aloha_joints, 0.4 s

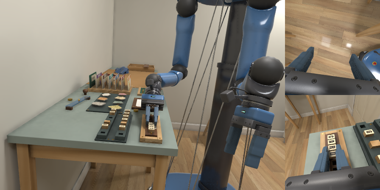R joints -29 -5 99 33 -47 138, 461 97 46, 44 70 -57, 85 -53 0, 21. L joints 39 3 113 7 -98 114, 428 460 87, 32 9 -94, -45 -87 -23, 94. Torso joints 707. Base. Camera 896 737 348, -50 -83 -25, -86 50 7
[0.679, 0.055, 1.969, 0.131, -1.716, 1.998, 1.00, -0.502, -0.085, 1.723, 0.582, -0.825, 2.415, 0.22, 0.707, 0.000, 0.000, 0.000]

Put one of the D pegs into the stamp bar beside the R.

[0.676, 0.060, 1.963, 0.129, -1.717, 2.000, 1.00, -0.504, -0.077, 1.702, 0.573, -0.830, 2.419, 0.00, 0.707, 0.000, 0.000, 0.000]
